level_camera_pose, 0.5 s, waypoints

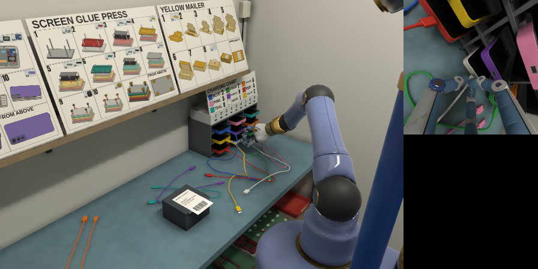R 201 719 1371, -60 61 51, 37 -36 86, 4, tips 0 -13 146, 3 2 140, -10 7 146. Base. Camera 759, 0 45 89, 100 0 0
R550680593440561551537464586004t500500500i500500500m500500500 B500500500

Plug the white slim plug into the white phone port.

R549680594435553555540462583000t500513493i495497496m514487489
